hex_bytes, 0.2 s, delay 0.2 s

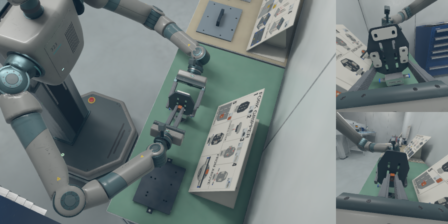R 37 1285 621, 34 35 87, 93 0 -36, 15. L 45 1325 642, -35 26 -90, -93 1 36, 106. Base. Camera 1415, -1 90 43, 100 1 0

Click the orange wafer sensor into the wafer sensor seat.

7FA7FE7F4800800800FFF7FD8047F780080080041F800800800
